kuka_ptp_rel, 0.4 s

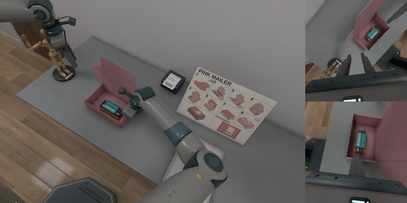R joints 63 29 -85 94 76 -61 -26, 590 -18 116, 1 41 -91, 100 -2 0, 0. L joints 79 53 -82 101 86 -80 7, 627 293 273, 8 -16 -98, -65 -75 7, 40. Torso joints 826. Base. Camera 239 -290 918, 51 19 -84, 48 -87 10

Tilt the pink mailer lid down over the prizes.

R: PTP_REL {A1 0.02, A2 0.05, A3 0.00, A4 0.09, A5 -0.01, A6 -0.01, A7 0.05}
L: PTP_REL {A1 1.68, A2 -4.19, A3 2.62, A4 -6.40, A5 7.47, A6 -0.18, A7 -29.94}
L: GRIP(47.6)
